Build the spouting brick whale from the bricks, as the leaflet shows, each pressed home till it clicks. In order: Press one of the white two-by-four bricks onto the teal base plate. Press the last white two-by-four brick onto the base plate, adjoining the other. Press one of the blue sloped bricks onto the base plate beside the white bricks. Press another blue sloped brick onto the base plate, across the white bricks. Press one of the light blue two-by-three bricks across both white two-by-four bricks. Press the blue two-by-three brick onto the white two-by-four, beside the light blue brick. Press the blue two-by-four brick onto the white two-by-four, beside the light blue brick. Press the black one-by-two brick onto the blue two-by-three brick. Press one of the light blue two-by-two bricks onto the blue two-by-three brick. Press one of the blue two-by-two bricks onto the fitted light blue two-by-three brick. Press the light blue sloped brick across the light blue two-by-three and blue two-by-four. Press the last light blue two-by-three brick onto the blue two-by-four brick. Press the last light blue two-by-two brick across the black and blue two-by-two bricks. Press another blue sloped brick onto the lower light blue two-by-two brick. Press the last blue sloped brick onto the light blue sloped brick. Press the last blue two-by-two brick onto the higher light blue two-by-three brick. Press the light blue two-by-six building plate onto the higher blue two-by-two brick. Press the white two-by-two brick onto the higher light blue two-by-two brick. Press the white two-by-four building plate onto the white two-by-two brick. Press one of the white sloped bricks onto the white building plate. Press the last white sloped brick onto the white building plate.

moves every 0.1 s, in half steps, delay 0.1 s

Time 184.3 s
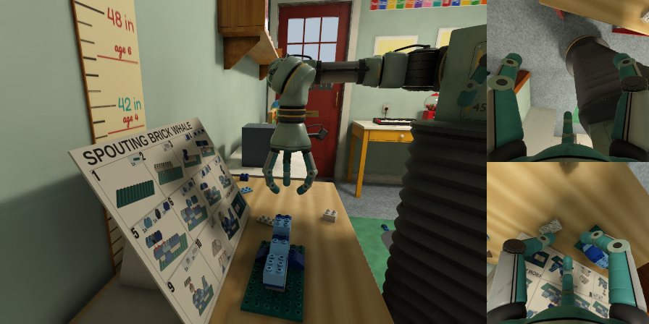C516 R527556391500600500492500400046t500469646i527515646m473515646e536489461 L592505327500600500447500585142t500582647i571459647m429459647e619464266

R488496530500498500500
R474496560500494500500
R460496587500490503500
R446498617500488503500
R437500634500486503500
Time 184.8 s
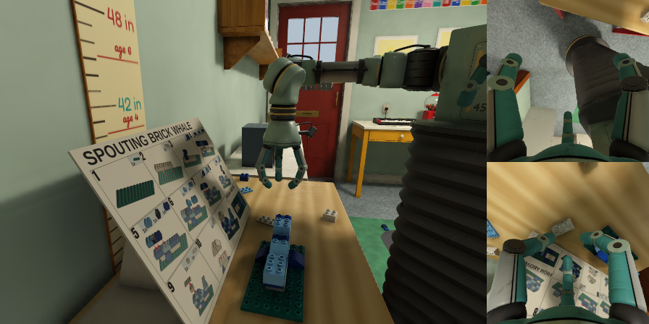C516 R521556403499600500496500400046t500469646i527515646m473515646e540488472 L592505327500600500447500585142t500582647i571459647m429459647e619465266

R432504647501486502500
R430506651501484502500
R428508652501484502500
R429510654503484503500
R428512652501484504500e534498545 Le502502499
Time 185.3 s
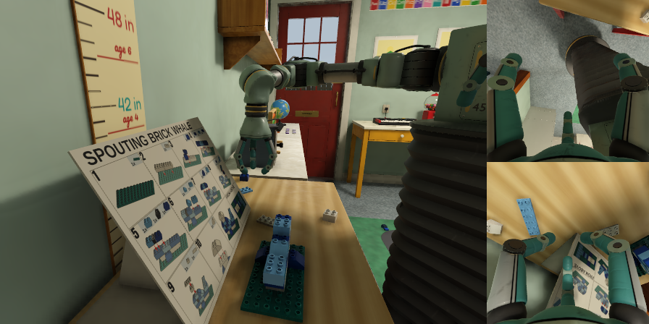C516 R507557432499600500507500400046t500469646i527515646m473515646e549488488 L592505327500600500447500585142t500582647i571459647m429459647e619465266

R430516651501484504500
R430520651501484504500
R430524651503484503500
R431532650503486503500
R435540641501486502500
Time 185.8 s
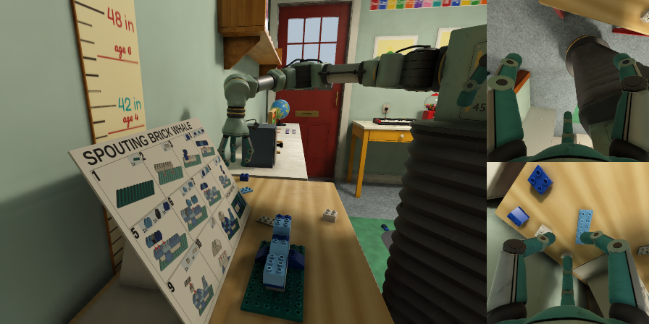C516 R490562467496600500519501402046t500469646i527515646m473515646e556489497 L592505327500600500447500585142t500582647i571459647m429459647e619465266

R444548621503488503500
R455552596503490503500
R473548561503492503500
R487540534
R496524514
